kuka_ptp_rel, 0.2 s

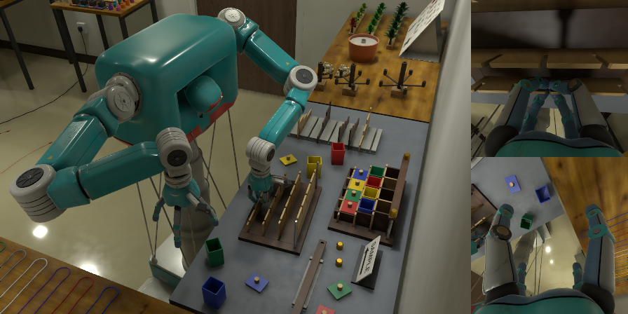R joints 31 83 -18 128 -86 102 26, 328 -383 289, -1 -1 -100, -91 -41 1, 126, tips 0 -73 123, 72 0 123, 0 72 123, -72 0 123. L joints 68 10 -88 87 -111 79 58, 322 -21 45, -5 5 -100, 82 -57 -7, 3, tips 0 8 121, 9 0 122, 0 -9 122, -9 0 122. Torso joints 492. Base. Camera 847 -901 1045, -45 64 -62, 84 54 -5

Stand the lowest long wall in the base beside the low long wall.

L: PTP_REL {A1 -0.38, A2 0.41, A3 -0.02, A4 0.25, A5 -0.14, A6 -0.52, A7 -0.20}
L: GRIP(0.0)
